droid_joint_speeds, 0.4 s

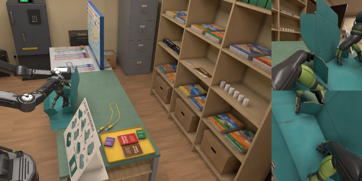R joints 76 21 -82 78 72 -81 28, 508 -65 889, -41 -22 -89, 78 42 -46, 80, tips 15 0 125, 21 95 125, 4 95 126, -12 95 122, -27 95 107. L joints 44 27 -38 52 120 -59 -36, 583 117 881, -20 -80 -56, -85 43 -32, 96, tips 18 11 123, 21 -106 124, 4 -106 125, -12 -107 121, -28 -103 103. Torso joints 429. Base. Camera 480 -1515 1899, 35 78 -52, 93 -36 7

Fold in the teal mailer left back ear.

[0.00, 0.00, 0.00, 0.00, 0.00, 0.00, 0.00, 0.05, 0.000, 0.000, 0.000, 0.000, 0.000, 0.000, 0.000, 0.000, 0.000, 0.000, 0.000, 0.000, 0.000, 0.000, 0.000, 0.01, -0.04, 0.01, -0.10, 0.00, -0.06, -0.10, 0.00, -0.007, 0.004, -0.001, 0.000, 0.001, 0.002, 0.000, 0.000, 0.000, 0.000, 0.000, 0.000, 0.000, 0.000, 0.000, 0.000, 0.000, 0.000, 0.000]
